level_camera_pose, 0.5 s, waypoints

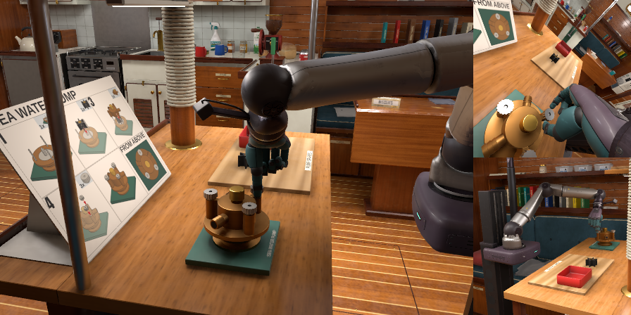R 43 321 686, 0 100 0, 11 0 99, 18, tips 15 24 124, 15 70 125, 6 43 74, -10 40 66, -21 39 60. Base. Camera 432, 0 36 93, 100 -1 0
R511580421500600500511500599018t500500500i500500500m500500500r500500500l500500500 B500500500

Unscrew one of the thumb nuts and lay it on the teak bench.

R511580421500600500511500599000t500510500i500489500
